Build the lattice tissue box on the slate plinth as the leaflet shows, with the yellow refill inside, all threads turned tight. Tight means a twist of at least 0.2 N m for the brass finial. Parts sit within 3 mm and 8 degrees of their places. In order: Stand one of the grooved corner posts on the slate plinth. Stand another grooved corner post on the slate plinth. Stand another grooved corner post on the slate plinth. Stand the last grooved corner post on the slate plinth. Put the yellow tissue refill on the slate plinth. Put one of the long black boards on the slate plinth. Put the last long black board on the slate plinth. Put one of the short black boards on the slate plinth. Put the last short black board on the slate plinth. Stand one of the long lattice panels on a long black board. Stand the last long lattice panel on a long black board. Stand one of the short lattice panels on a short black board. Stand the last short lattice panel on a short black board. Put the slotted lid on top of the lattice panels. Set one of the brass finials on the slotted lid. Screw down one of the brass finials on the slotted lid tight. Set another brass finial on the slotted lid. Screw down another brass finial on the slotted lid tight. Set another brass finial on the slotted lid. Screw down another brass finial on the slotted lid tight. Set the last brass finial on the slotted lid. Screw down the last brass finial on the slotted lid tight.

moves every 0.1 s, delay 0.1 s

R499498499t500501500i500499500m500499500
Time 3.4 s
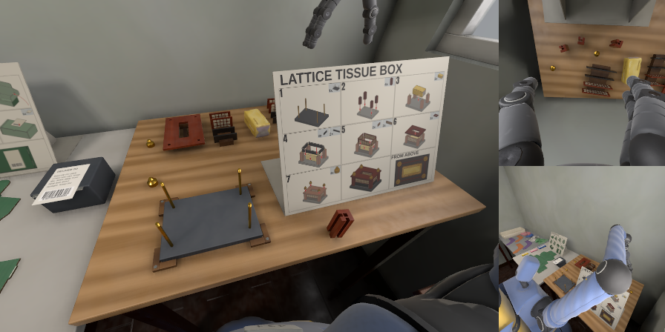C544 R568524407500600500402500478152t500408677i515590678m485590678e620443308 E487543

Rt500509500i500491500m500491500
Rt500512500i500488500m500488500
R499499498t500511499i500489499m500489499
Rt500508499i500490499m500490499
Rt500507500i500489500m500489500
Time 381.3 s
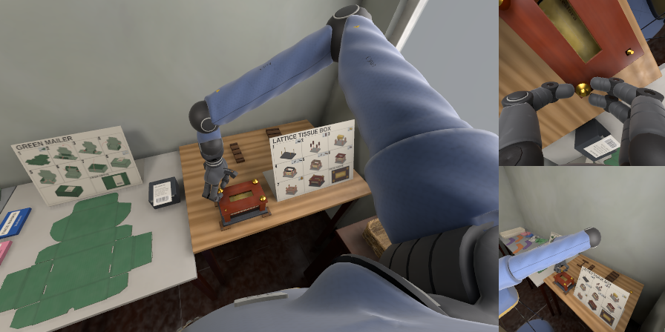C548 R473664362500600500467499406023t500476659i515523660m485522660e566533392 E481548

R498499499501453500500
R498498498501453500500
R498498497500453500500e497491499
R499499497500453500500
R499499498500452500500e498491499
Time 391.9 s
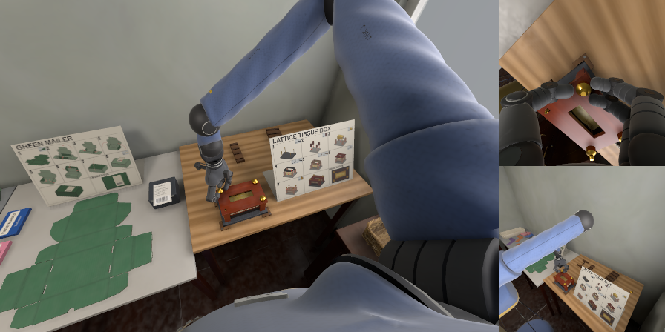C548 R473664360500600500527500596024t500476658i515523660m485522660e554511387 E481548

R500499499500467500500
R500499499500487500500
R500499499
hold
Rt500502500i500499500m500499500
R499499499t500505500i500495500m500495500
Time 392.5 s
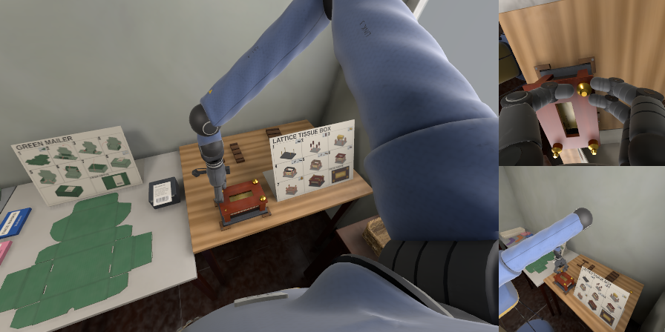C548 R474664360500600500488500599024t500476658i515523660m485522660e552508386 E481548

R499500499e500499500
Rt500504500i500495500m500495500
Rt500498500i500501500m500495500
Rt500498500i500499500m500500501
Rt500501499i500497499m500499499
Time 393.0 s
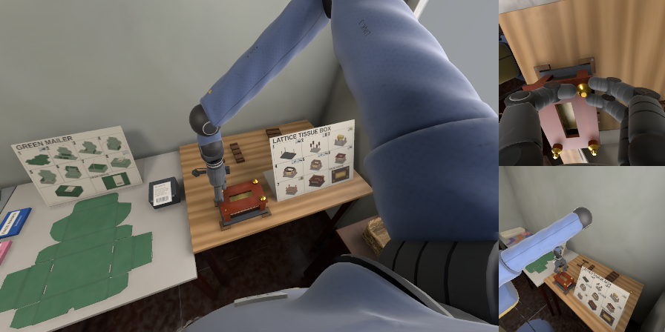C548 R474664361500600500489500599017t500479658i515520660m485517660e552508386 E481548

R499500498500514500500t500504498i500495498m500498498
R499500498500534500500t500503499i500497499m500498499
R499499499500545500500m500498499e509513504
R498499499501548500500t500502499i500497499
R498499499501548500500t500503499m500498499
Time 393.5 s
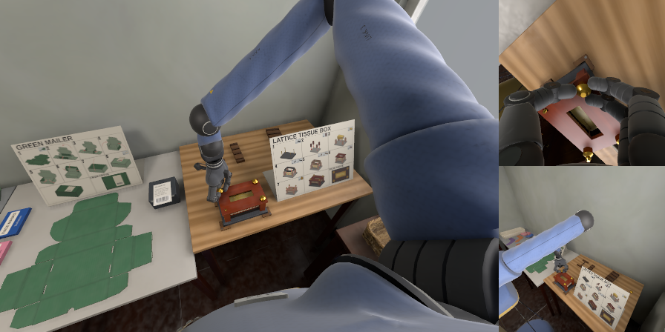C548 R473664361500600500540500592015t500480658i515518660m485516660e554511387 E481548

R498499499500548500500t500504498i500496498e508512504
R499499500500548500500t500504498m500497498
R498499500500547500500t500505498
R499499500500547500500t500506498i500494498m500495498e509513503
R499498500500548500500
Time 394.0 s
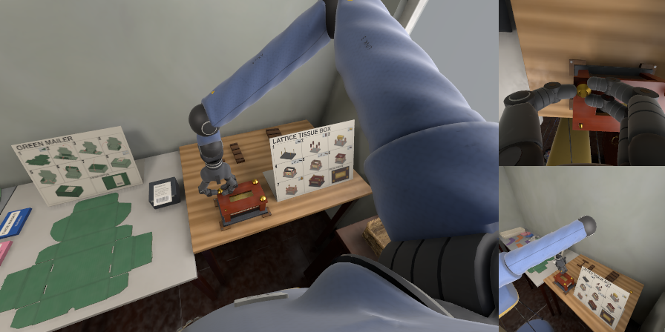C548 R473665361499600500597501524014t500480657i515518660m485516659e558518389 E481548

R499498500500548500500e507511502
R500499500500547499500
R500499500500547499500
R500499500500548500500e508511502
R500499500500548500500
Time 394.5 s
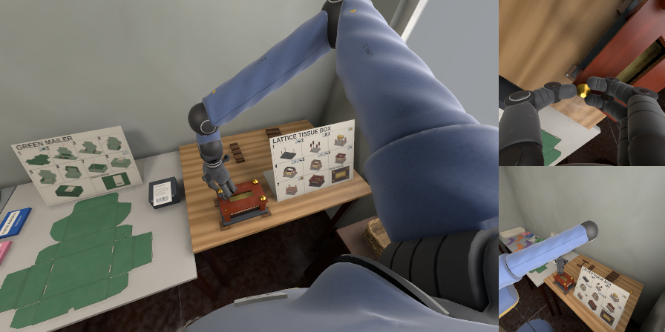C548 R473665361500600500578500437013t500481658i515517660m485515659e561524390 E481548

R501499500500547500500
R501499500500547500500e507510501
R501499500500547500500
R501499500500547500500
R501499499500548500500e506511501
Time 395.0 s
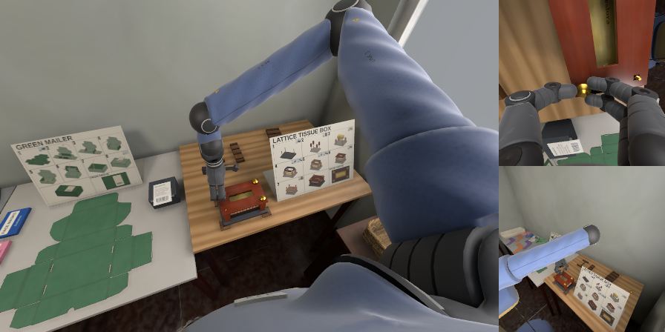C548 R473664362499600500497500400013t500481658i515517660m485516660e564529391 E481548

R501499499500548500500
R501499499499548500500
R501499499499547500500e508510501
R501499498500547499500
R501499498500547499500
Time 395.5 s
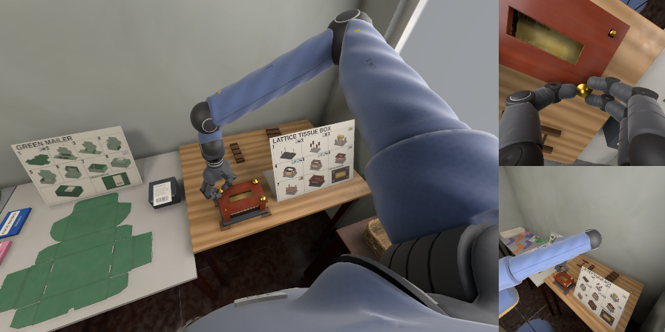C548 R474665362499600500419500442013t500481658i515518660m485516660e567535392 E481548

R500499497500546500500e508509501
R501499497500546500500
R500499497500546500500e504509500
R500499497500545500500
R500498497500545500500
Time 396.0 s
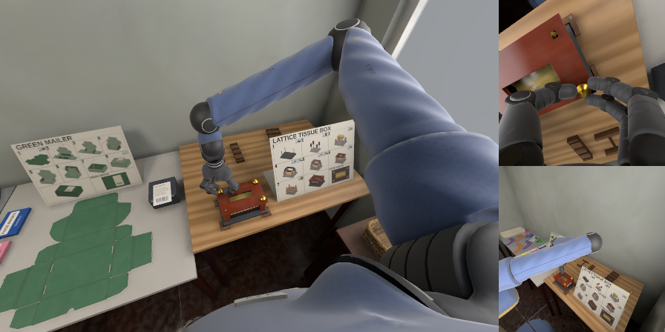C548 R474664361500600500404500527013t500481658i515518660m485516660e569539392 E481548

R499498498500546500500e503509500
R499499498500540500500
R499499498500522500500
hold
Rm500496498
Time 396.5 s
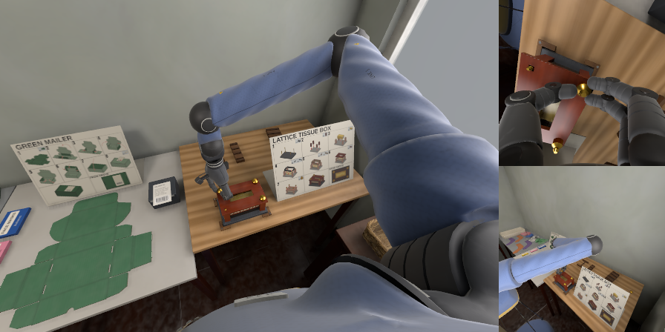C548 R474664361500600500439500579013t500481658i515518660m485516660e570543392 E481548

hold
Rt500503498i500496498m500497499
Rt500501500i500499500m500499500
Rt500499500i500501500m500501500
Rt500498500i500503500m500503500
R500499499t500496500i500504500m500504500
Rt500496500i500504500m500504500
Rt500498500
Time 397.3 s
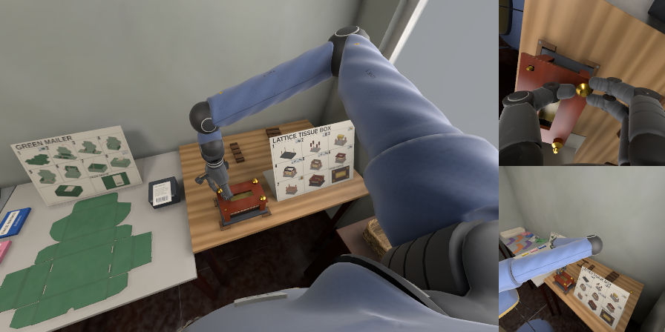C548 R474664361500600500438500579020t500478658i515521660m485519660e570543392 E481548

Ri500503500
hold
hold
R499499499500495500500
R499498499500477500500e502496500
R500498499500461500500
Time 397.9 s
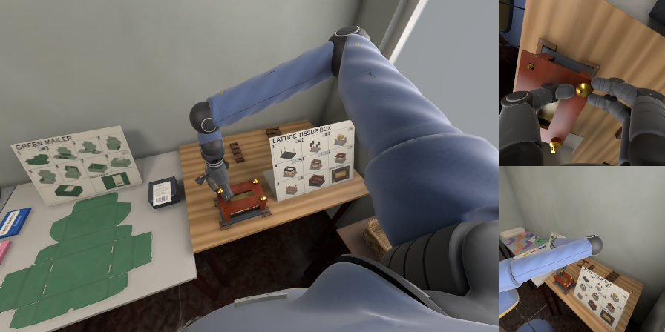C548 R474664361500600500432500573023t500476658i515524660m485521660e570543392 E481548

R500498500501455500500i500499500m500501500e499491499
R500498500501454500500
R499497500500454500500m500501500e499492499
R499499500500454500500
R499499500500455500500e498493499
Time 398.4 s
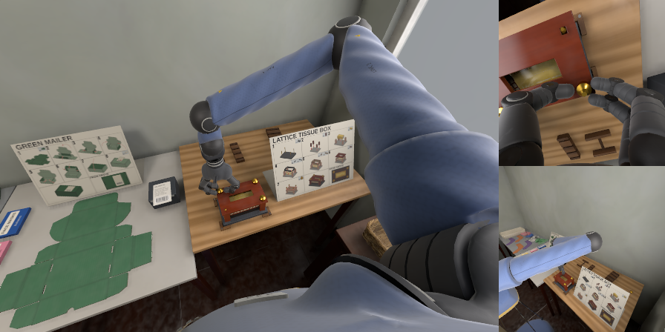C548 R474664362500600500400500496023t500476658i515523660m485522660e569538392 E481548

R499499500500454500500
R498498500500453500500e497492499
R498499499500453500500
R498498499500453500500e497492499
R499499499501452500500
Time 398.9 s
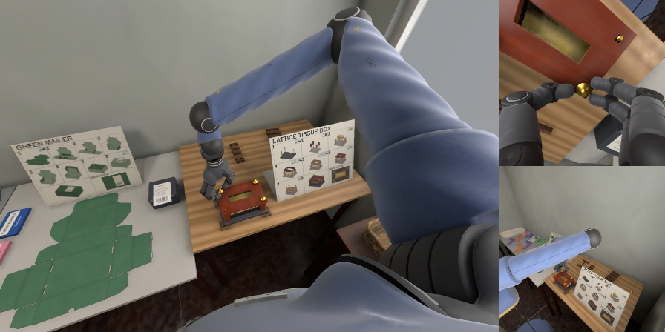C548 R473664362500600500441500419023t500476658i515523660m485522660e567533392 E481548

R498498499501452500500e496490499
R498499498500453500500
R498499498500453500500e497492499
R498499498500453500500
R498498498500452500500e498491499
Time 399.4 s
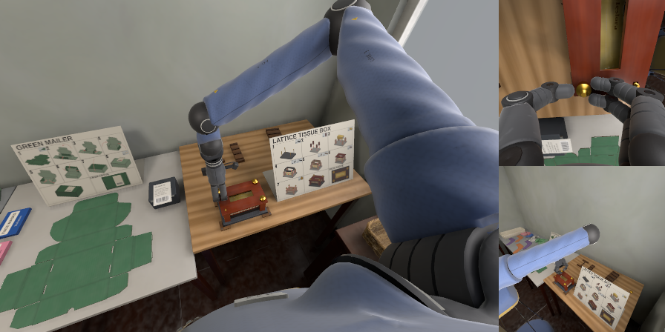C548 R473664362500600500529500404023t500476658i515523660m485522660e563528391 E481548

R499499498500452500500
R499498498500453500500e496489498
R500498497500453500500
R499499497500452501500
R499499497500452501500e497491498
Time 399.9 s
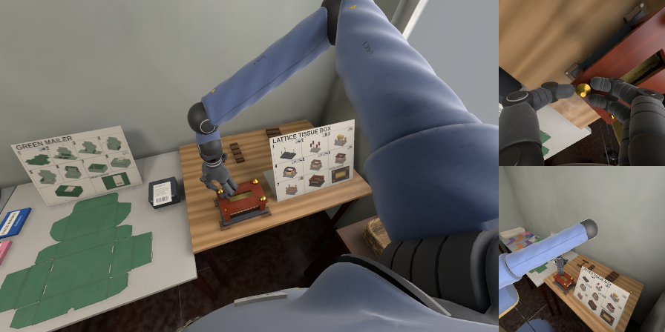C548 R473664361500600500594500465023t500476658i515523660m485522660e560522390 E481548

R500499498501453500500
R499498498501453500500
R501499498500453500500e499491498
R501499498500452500500
R501498498500452500500
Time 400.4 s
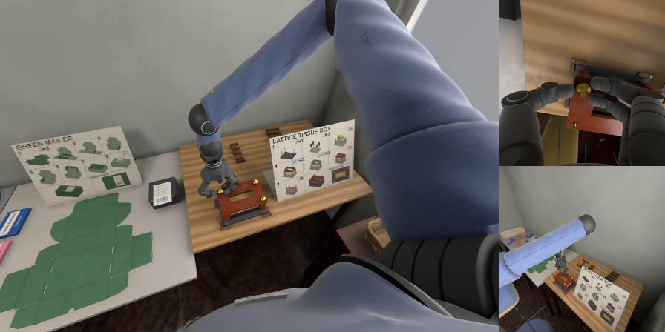C548 R473664361500600500584500554023t500476658i515523660m485522660e557516388 E481548

R501499497500453500500e496490497
R500499498500453500500
R500498499500453500500
R500498499500453500500e496490497
R501499499500467500500
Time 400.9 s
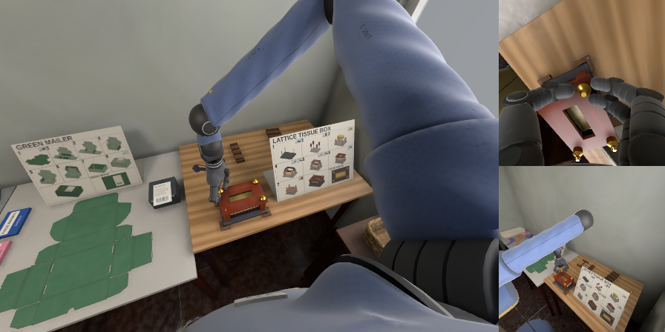C548 R473664360500600500509500600023t500476658i515523660m485522660e554510387 E481548

R500499499500487500500
hold
hold
Rt500501500i500498500m500498500
R499500498t500505500i500495500m500495500
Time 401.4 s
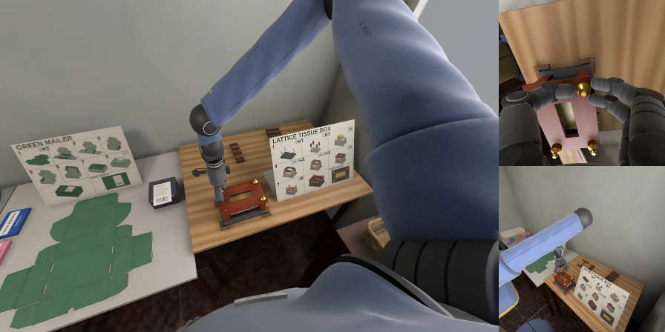C548 R474664361500600500488500599023t500477658i515523660m485522660e553508386 E481548

Ri500495500m500495500
Ri500495500m500495500
Rt500498500i500501500m500498500
R500499499500503500500t500505497i500495497m500495497
R499499498500519500500t500512493i500489494m500490494e515522507
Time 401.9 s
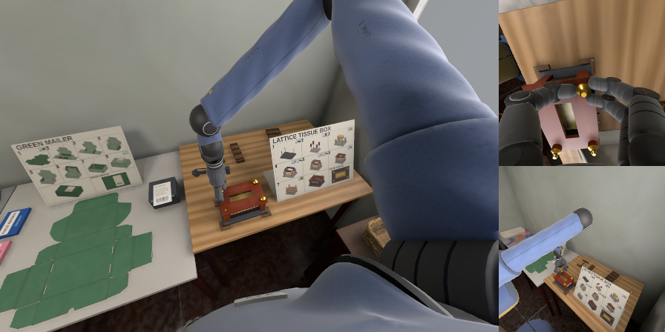C548 R474664361500600500489500599017t500479658i515520661m485517661e552508386 E481548

R499499498500537500500t500517490i500484492m500486492
R499499499500545500500
R498499499500547499500t500516491i500483492m500486493
R498499499500547500500
R499499499500547500500
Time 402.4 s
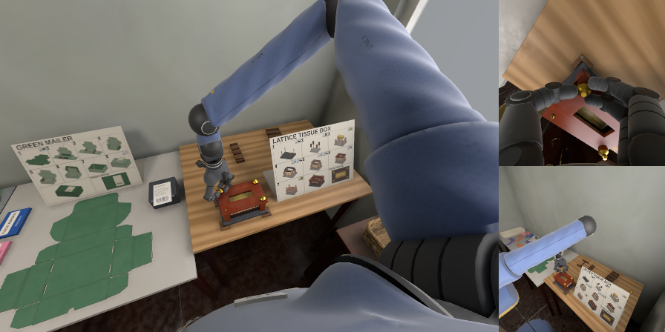C548 R473664360500600500559500581012t500482657i515519660m485515660e558518389 E481548

R499500500500547500500i500483491e505512502
R499500500500548500500
R499500500500548500500
R499500500500548500500e505512502
R500500500500548500500
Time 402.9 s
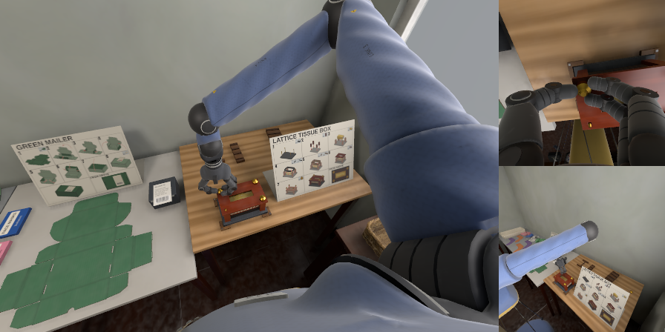C548 R473664361500600500600500503012t500482658i515518660m485515660e561524390 E481548

R500499500500548500500
R500499500499548500500e507512501
R501500500499549500500
R501499500500548500500
R501499500500547500500e507511501
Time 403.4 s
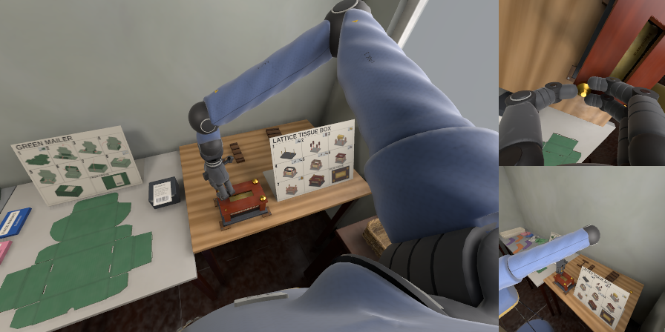C548 R473664362500600500561500421012t500482658i515518661m485515660e564529391 E481548

R501499500500547500500
R501499499500542500500
R501499499500524500500
R500499499500507499500
hold
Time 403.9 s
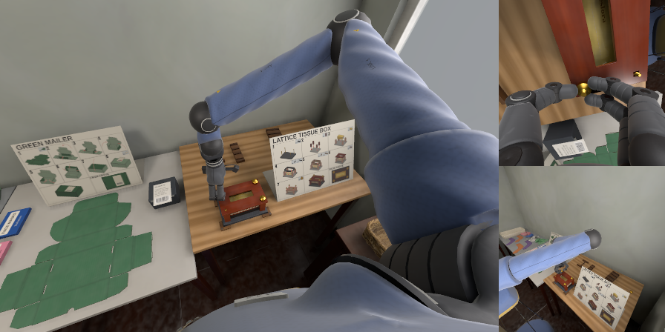C548 R473664362500600500499500400012t500482658i515518661m485515660e567535392 E481548

R500499499500500500500
R501499499500505501500e503500499
R501499499501522500500
R501499499501538500500
R502499499500545500500e507510500
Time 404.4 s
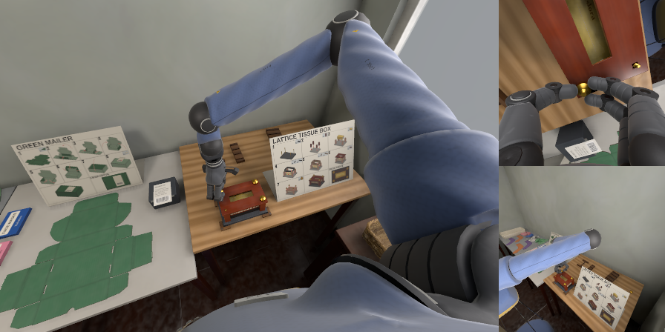C548 R473665362500600500475500403012t500482658i515518661m485515660e567535392 E481548

R502499498500547500500
R501499498500548500500
R501499498500548500500e507508501
R501500498500548500500
R500501498500548499500t500514493i500484490m500483490
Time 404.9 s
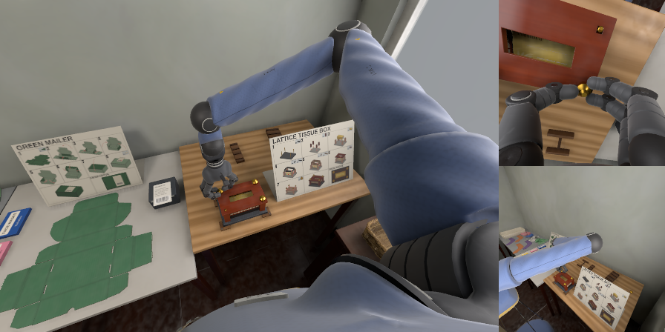C548 R474665361499600500409499459012t500483656i515517661m485518661e569540392 E481548

R500501499500545499500e503511500
R499501500500529500500i500486490m500480489
R499500501500511500500
hold
Ri500489492m500479488
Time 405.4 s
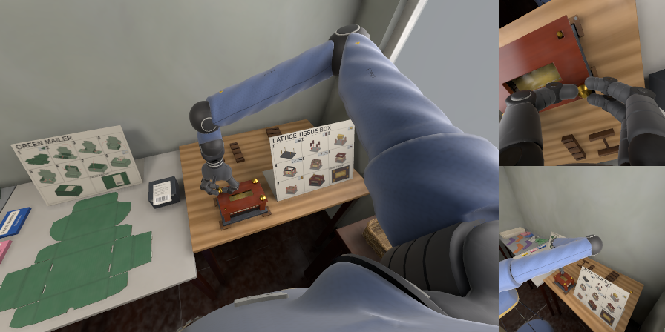C548 R474663361500600500401500511012t500483657i515514659m485520662e570542393 E481548

Rt500512494i500491494m500483491
R500500502500501500500t500505498i500496498m500493497
Rt500499500i500501500m500501500
Rt500498500i500502500m500502500
Rt500496500i500504500m500503500
Rt500495500i500505500m500504500
R500500501t500494501i500509501m500505499
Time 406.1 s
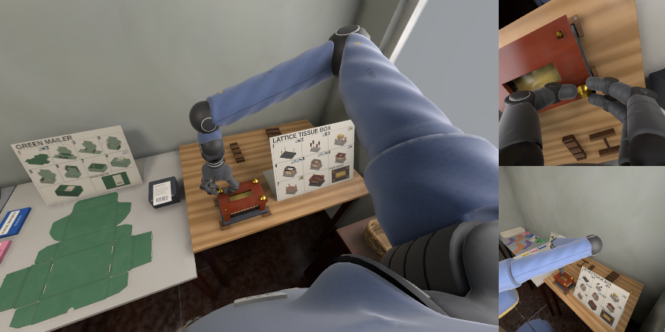C548 R474663361500600500401500512016t500481657i515516659m485522662e570542393 E481548

Ri500509501m500504499
Ri500508501m500503499
Rt500499501i500503500
Ri500499500
Rm500499500
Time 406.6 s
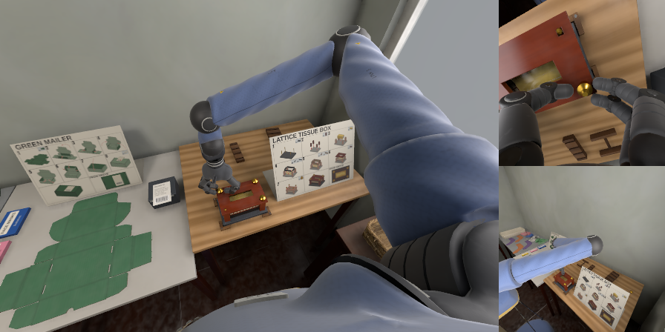C548 R474664361500600500401500512029t500475658i515526660m485527660e570542392 E481548

R499498499m500497500
R499493499e502491500
R499488499e500481499
R499484498e500474498
R500482499e502478497
R502482505e510485498
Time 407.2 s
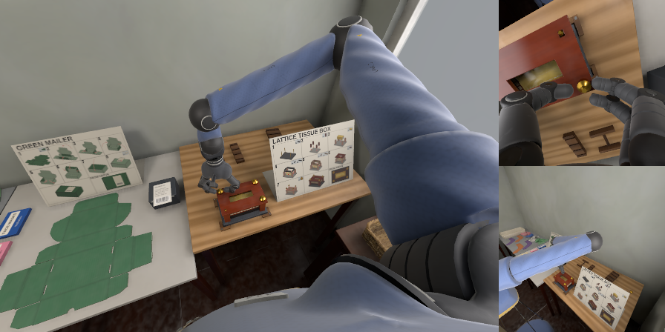C548 R474661361500600500401500512027t500475658i515524660m485524660e569536392 E481548

R506486512499499500500e515492497
R513495526500498500500e524498497
R518503539500497500500e527503496
R522507547500495500500e531506496
R523509550500493500500e529506496
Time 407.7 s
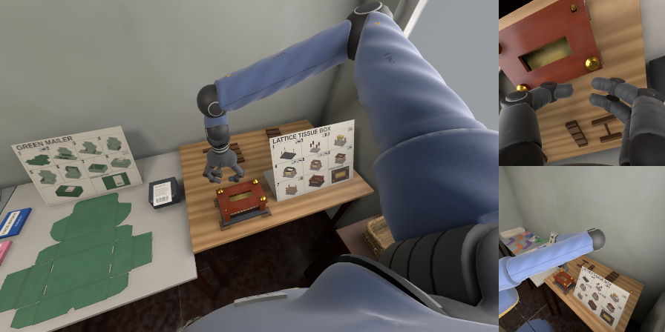C548 R480656373500600500400500509027t500475658i515524660m485524660e578531390 E481548

R525510551501490500500e525503495
R526510549501487500500
R528510549501482500500
R528511548501477500500
R530513545501472500500e517511497
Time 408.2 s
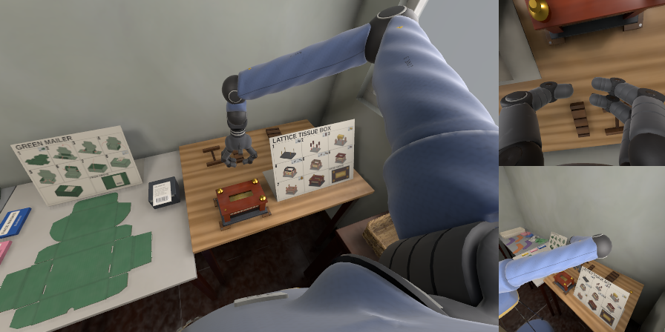C548 R494662401500600499401499486027t500475658i515524660m485524660e592533387 E481548

R530512540502468500500e514508497
R529511534502465500500e511502497
R528509529501464500500e508498497
R528508526501464500500e508498497
R529508524501465500500e508498497
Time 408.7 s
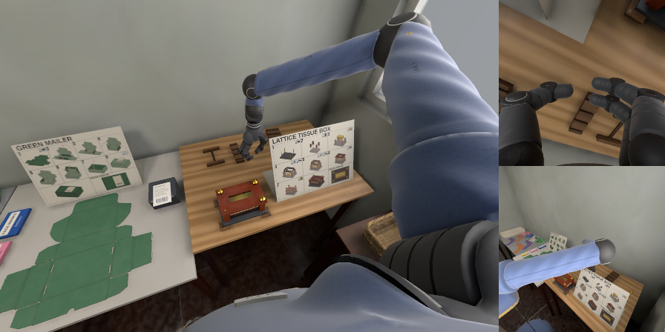C548 R510670423500600499428499431027t500475658i515524660m485524660e599534385 E481548

R532506524502465500500e510496496
R537505526501465500500e510496496
R542505528501467500500e510497496
R545504531501469500500e513499495
R547504532501474500500e519516495
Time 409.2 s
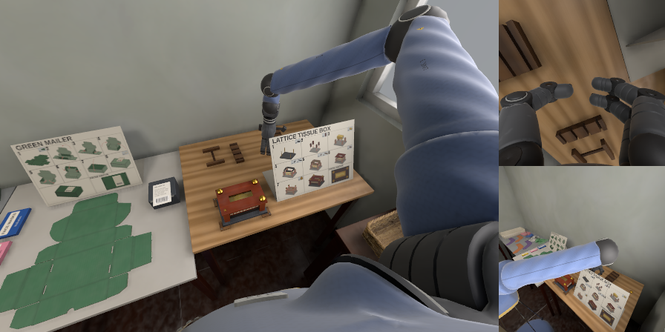C548 R530674439500600499487499401027t500475658i515524660m485524660e605531383 E481548

R548503532501479500500e527531493
R550503532501484500500e525534493
R549503531501487499500e514525496
R548502531501490499500
R547502531501493499500e502518500
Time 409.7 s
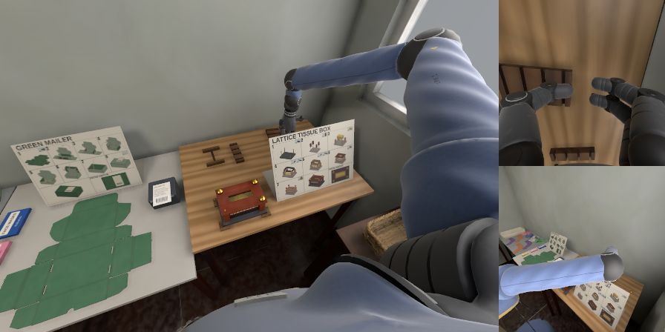C548 R556677458499600500525500403027t500475658i515524660m485524660e616542379 E481548

R548501530501495499500e501517501
R548503528501496500500
R546502527501497500500
R542503524501498499500
R537501522
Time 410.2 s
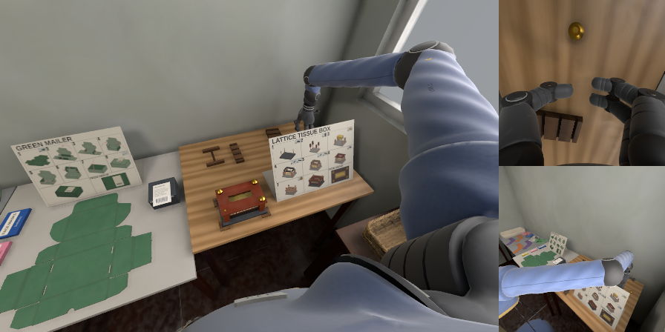C548 R583679475499600499535500406027t500475658i515524660m485524660e617548379 E481548

R533500519e485520508
R525500513501500499500e486520506
R516500508
R507498504
hold
